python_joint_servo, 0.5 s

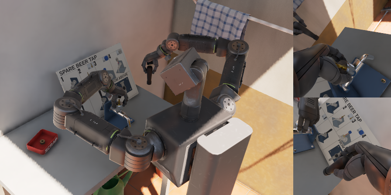R joints -49 121 55 104 108 -49 1, 534 -236 220, 0 0 -100, 79 61 0, 20, tips 13 22 104, 21 56 105, 4 55 105, -9 36 47, -19 35 43. L joints 95 24 -98 87 120 -55 -44, 502 -28 120, 1 0 -100, 13 99 0, 32, tips 13 -16 105, 20 -60 105, 6 -61 106, -8 -35 47, -18 -35 43. Torso joints 694. Base. Camera -521 727 1130, 59 -54 -60, -63 -77 6
right.servo_j([-0.858, 2.105, 0.955, 1.822, 1.893, -0.861, 0.018])
right.gripper.move(0.020)
right.move_thumb(0.013, 0.022, 0.104)
right.move_index(0.021, 0.056, 0.105)
right.move_middle(0.004, 0.055, 0.105)
right.move_ring(-0.009, 0.036, 0.047)
right.move_little(-0.019, 0.035, 0.043)
left.servo_j([1.661, 0.419, -1.715, 1.514, 2.086, -0.962, -0.772])
left.gripper.move(0.032)
left.move_thumb(0.013, -0.016, 0.105)
left.move_index(0.020, -0.060, 0.105)
left.move_middle(0.006, -0.061, 0.106)
left.move_ring(-0.008, -0.035, 0.047)
left.move_little(-0.018, -0.035, 0.043)
torso.move(0.694)
base.move(0.000, 0.000, 0.000)

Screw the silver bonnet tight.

right.servo_j([-0.860, 2.103, 0.953, 1.825, 1.889, -0.858, 0.020])
right.gripper.move(0.005)
right.move_thumb(0.014, 0.035, 0.101)
right.move_index(0.019, 0.049, 0.104)
right.move_middle(0.005, 0.050, 0.104)
right.move_little(-0.018, 0.035, 0.043)
left.servo_j([1.835, 0.450, -1.931, 1.727, 1.788, -0.659, -0.038])
left.gripper.move(0.039)
left.move_thumb(0.013, -0.012, 0.104)
left.move_index(0.020, -0.064, 0.105)
left.move_middle(0.006, -0.065, 0.105)
torso.move(0.696)
